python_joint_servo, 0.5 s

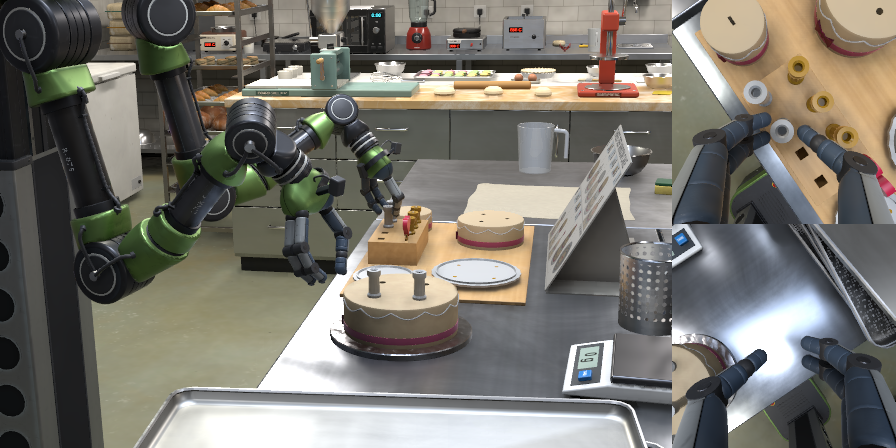R joints 12 8 131 33 -104 119, 520 -270 202, 30 -17 -94, -50 -87 0, 37, tips 0 -27 145, 12 27 146, -12 27 146. L joints 40 6 114 33 -92 102, 483 496 103, 20 31 -93, 77 -63 -4, 28, tips 0 23 145, 12 -22 147, -12 -22 147. Torso joints 646. Base. Camera 849 -1681 656, -21 94 -26, 98 21 -2
right.servo_j([0.213, 0.137, 2.279, 0.580, -1.815, 2.072])
right.gripper.move(0.037)
right.move_thumb(0.000, -0.027, 0.145)
right.move_index(0.012, 0.027, 0.146)
right.move_middle(-0.012, 0.027, 0.146)
left.servo_j([0.696, 0.104, 1.982, 0.582, -1.599, 1.779])
left.gripper.move(0.028)
left.move_thumb(0.000, 0.023, 0.145)
left.move_index(0.012, -0.022, 0.147)
left.move_middle(-0.012, -0.022, 0.147)
torso.move(0.646)
base.move(0.000, 0.000, 0.000)

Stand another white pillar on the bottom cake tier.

right.move_index(0.012, 0.026, 0.147)
right.move_middle(-0.012, 0.026, 0.147)
left.servo_j([0.697, 0.087, 1.950, 0.583, -1.556, 1.750])
left.gripper.move(0.022)
left.move_thumb(0.000, 0.019, 0.145)
left.move_index(0.012, -0.018, 0.147)
left.move_middle(-0.012, -0.018, 0.147)
